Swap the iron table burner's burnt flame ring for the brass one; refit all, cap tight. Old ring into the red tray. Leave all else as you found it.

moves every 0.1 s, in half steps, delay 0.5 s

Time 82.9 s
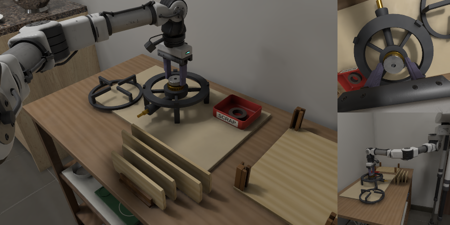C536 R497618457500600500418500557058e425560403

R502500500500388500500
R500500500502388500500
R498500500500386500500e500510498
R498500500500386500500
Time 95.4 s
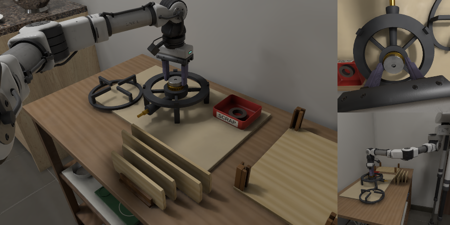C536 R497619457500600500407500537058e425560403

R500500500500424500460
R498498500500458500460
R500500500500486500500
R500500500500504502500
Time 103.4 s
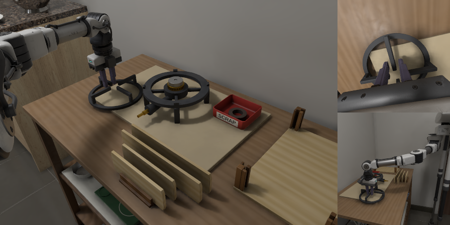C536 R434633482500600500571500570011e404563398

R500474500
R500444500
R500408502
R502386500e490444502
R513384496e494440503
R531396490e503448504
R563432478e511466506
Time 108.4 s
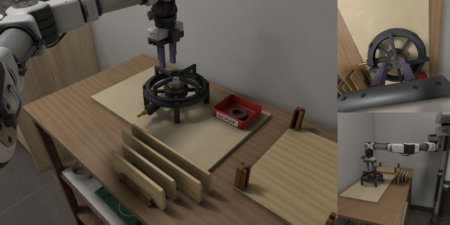C536 R490601459501600500571499571050e418547403

R485478460
R489482472
R493492485
R499498494
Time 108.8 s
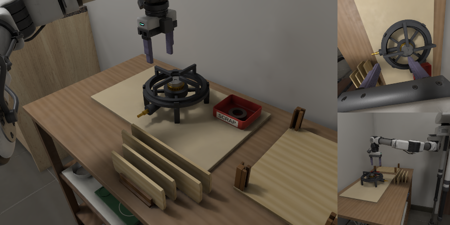C536 R485590445500600500571499571079e406543400

hold
hold
hold
hold
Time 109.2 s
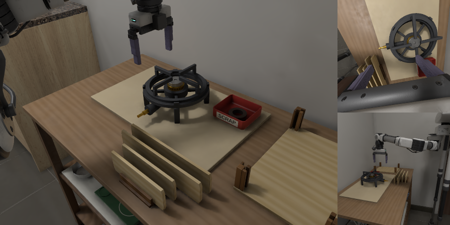C536 R482586437500600500571500571110e402542398

hold
hold
hold
hold
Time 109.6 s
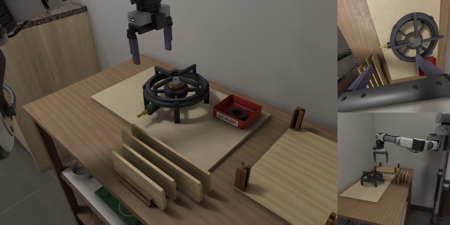C536 R482586437500600500571500571110e402542398

hold
hold
hold
hold
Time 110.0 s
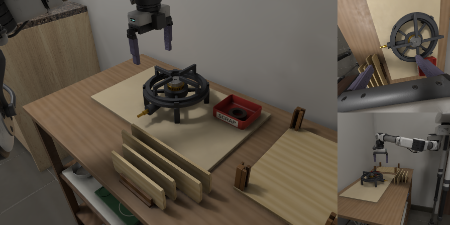C536 R482586437500600500571500571110e402542398

hold
hold
hold
hold
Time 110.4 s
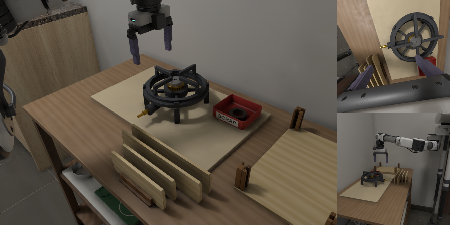C536 R482586437500600500571500571110e402542398

done
